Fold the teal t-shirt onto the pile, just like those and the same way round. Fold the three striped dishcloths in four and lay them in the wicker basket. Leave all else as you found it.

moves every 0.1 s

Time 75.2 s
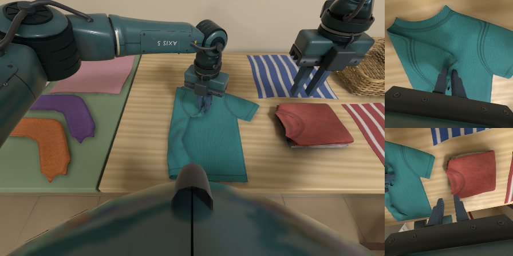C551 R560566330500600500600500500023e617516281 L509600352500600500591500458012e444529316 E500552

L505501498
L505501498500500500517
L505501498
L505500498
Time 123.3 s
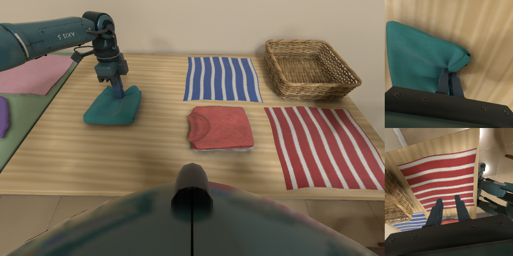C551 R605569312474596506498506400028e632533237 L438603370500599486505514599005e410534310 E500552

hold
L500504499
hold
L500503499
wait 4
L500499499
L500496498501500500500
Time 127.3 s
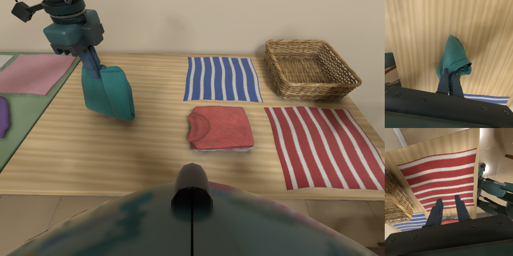C551 R605569312474596506498505400028e632533236 L441565348501600500523500597004e389515294 E500552

L522481489500511499500e507490503
L526483488500511499500
L528483488500511499500
L530485489500511498500
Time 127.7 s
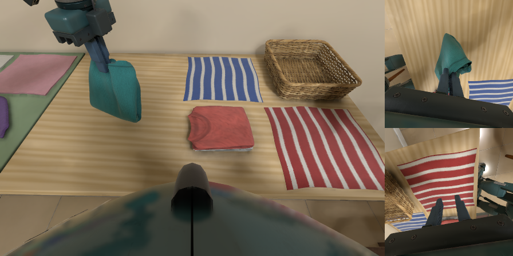C551 R605569312474596506498506400028e632533237 L451558343502600500538499593004e392511296 E500552

L530488490500511498500
L529492491500511499500
L527494493501511499500
L525496494501510498500
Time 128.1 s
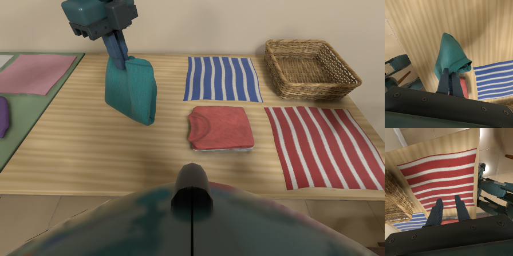C551 R605569312474596506498506400028e632533236 L463554339503600500552498585004e398509299 E500552

L523497495500510498500
L523498495500511498500
L522498496501511498500
L522498496501511498500
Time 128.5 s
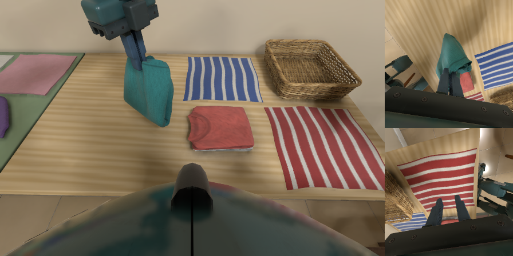C551 R605569312474596506498505400028e632533236 L473553337506600500564496576004e404508303 E500552

L520498496501510499500e513495505
L513499498501506499500
hold
hold
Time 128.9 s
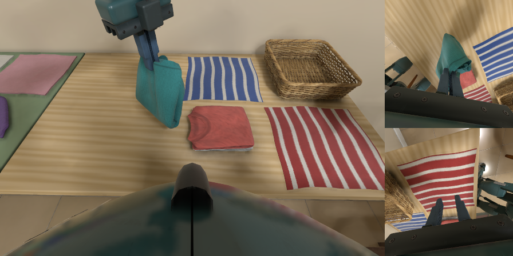C551 R605569312474596506498505400028e632533237 L479552336508600501571494570004e407507304 E500552

hold
L509499499500505500500
L518498497500509499500
L522499496501511499500
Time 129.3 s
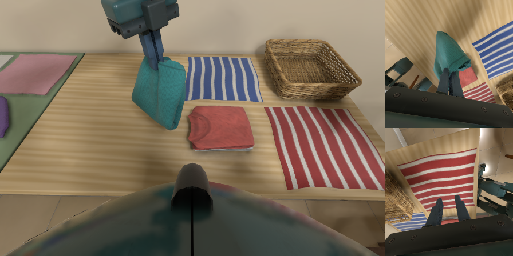C551 R605568312474596506498506400028e632533237 L482552335508600500576494565004e410507305 E500552

L522499497501511498500
L522498497501511498500
L523499497501511498500
L524499497501511498500
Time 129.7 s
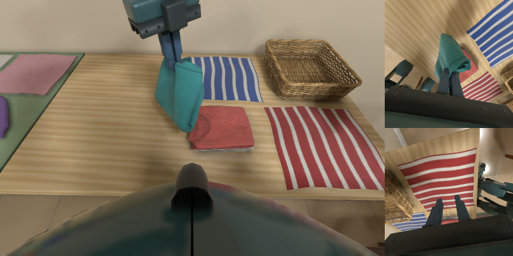C551 R605568312474596506498506400028e632533237 L492551333511599500585491552004e416507308 E500552

L524499497501510498500
L524500497501510499500
L525501496501511499500
L527501497501511498500
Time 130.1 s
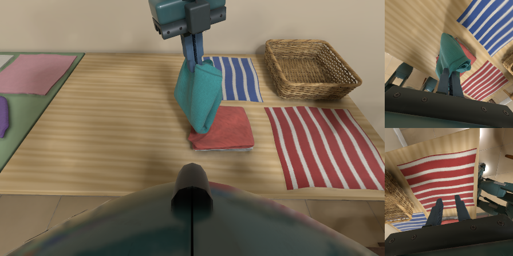C551 R605568312474596506498506400028e632533237 L502551332512599500592489539004e424508310 E500552

L527500497502511498500
L528500498502511499500
L529501498502511499500
L530503499501511498500e525499502
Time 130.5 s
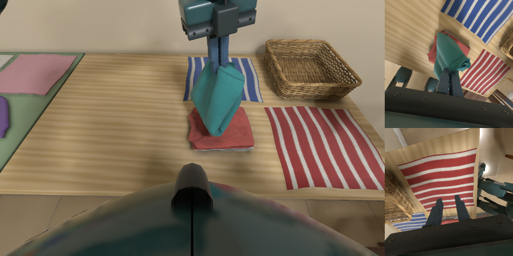C551 R605568312474597506498506400028e632533237 L514551331514599500596486523004e434508312 E500552

L529503499501510498500e525499501
L528502499502510499500e525501501
L527502498502509499500
L524502499501508499500
